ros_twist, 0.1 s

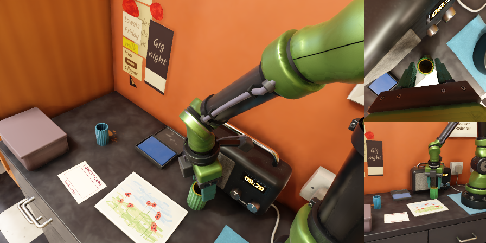R 196 -140 75, -13 -21 -97, -85 53 0, 49. Camera 87 183 536, 40 -65 -65, -77 -62 15

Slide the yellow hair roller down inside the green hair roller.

twist: {linear: {x: 0.000, y: 0.000, z: 0.007}, angular: {x: 0.00, y: 0.00, z: 0.00}}
gripper: {position: 0.054}
